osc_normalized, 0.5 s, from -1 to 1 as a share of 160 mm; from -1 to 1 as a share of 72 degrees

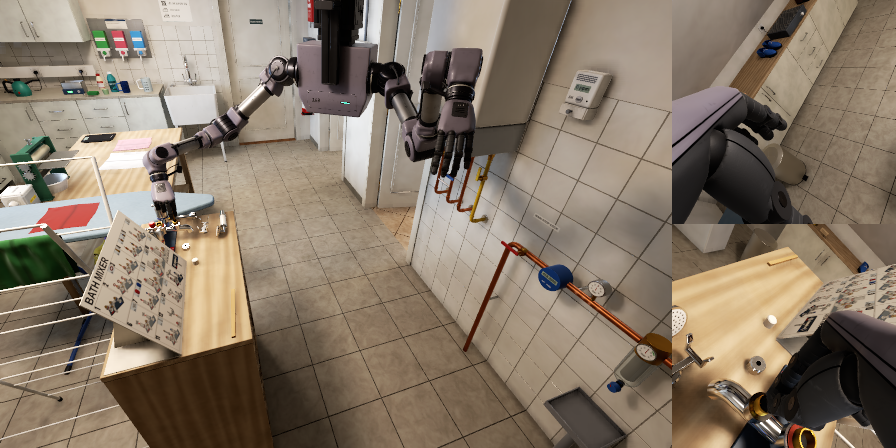R 490 -541 120, 2 -2 -100, 71 70 0, 0, tips 15 39 125, 20 46 124, 5 55 125, -12 43 56, -28 40 51. L 593 425 530, 0 0 -100, -100 0 0, 96, tips 15 12 123, 26 -105 124, 5 -106 125, -16 -106 122, -40 -102 103. Base. Camera 1357 371 831, -80 -21 -57, -27 96 3

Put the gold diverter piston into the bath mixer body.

[-0.002, 0.012, -0.002, 0.000, 0.000, 0.000, 1.00, -0.002, -0.020, 0.006, 0.000, 0.006, 0.005, 0.000, 0.007, 0.006, -0.001, -0.006, 0.007, -0.001, -0.004, 0.006, 0.000, 0.000, 0.000, 0.000, 0.000, 0.000, -1.00, 0.000, 0.000, 0.000, 0.000, 0.000, 0.000, 0.000, 0.000, 0.000, 0.000, 0.000, 0.000, 0.000, 0.000, 0.000, 0.000, 0.000, 0.000]
